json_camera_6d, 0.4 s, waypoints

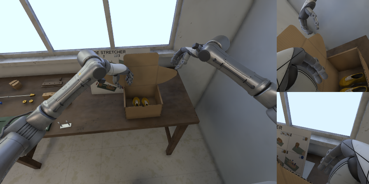R 208 -155 772, -50 62 61, -12 -75 66, 37, tips 14 24 134, 25 77 136, 6 77 135, -11 78 131. L -72 -40 718, 10 60 79, -86 46 -24, 34, tips 15 -26 134, 25 -76 135, 6 -76 135, -11 -76 132. Base. Head -7 49. Camera 755, 0 -66 -75
{"right": {"position": [0.208, -0.155, 0.772], "rotation": [-0.860, -0.254, -0.443, -0.118, -0.746, 0.655], "gripper": 0.037, "thumb": [0.014, 0.024, 0.134], "index": [0.025, 0.077, 0.136], "middle": [0.006, 0.077, 0.135], "ring": [-0.011, 0.078, 0.131]}, "left": {"position": [-0.072, -0.040, 0.718], "rotation": [0.507, 0.655, -0.561, -0.856, 0.457, -0.239], "gripper": 0.034, "thumb": [0.015, -0.026, 0.134], "index": [0.025, -0.076, 0.135], "middle": [0.006, -0.076, 0.135], "ring": [-0.011, -0.076, 0.132]}, "base": [0.000, 0.000, 0.000], "head": [-0.118, 0.850]}

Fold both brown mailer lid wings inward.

{"right": {"position": [0.208, -0.155, 0.773], "rotation": [-0.861, -0.253, -0.441, -0.115, -0.749, 0.653], "gripper": 0.034, "thumb": [0.014, 0.026, 0.134], "index": [0.025, 0.074, 0.135], "middle": [0.006, 0.075, 0.135], "ring": [-0.011, 0.076, 0.131]}, "left": {"position": [-0.114, -0.063, 0.694], "rotation": [0.714, 0.437, -0.548, -0.674, 0.643, -0.365], "gripper": 0.034, "thumb": [0.015, -0.026, 0.134], "index": [0.025, -0.076, 0.135], "middle": [0.006, -0.076, 0.135], "ring": [-0.011, -0.076, 0.132]}, "base": [0.000, 0.000, 0.000], "head": [-0.118, 0.850]}
